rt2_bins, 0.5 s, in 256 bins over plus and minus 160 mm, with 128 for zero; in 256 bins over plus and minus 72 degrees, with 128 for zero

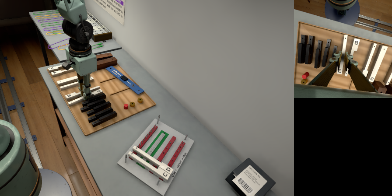R 461 74 38, 0 0 -100, 0 100 0, 12. Base. Camera 142 -604 732, 55 48 -69, 74 -66 13

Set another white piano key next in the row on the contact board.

0 129 126 146 128 128 128 243 128 128 128
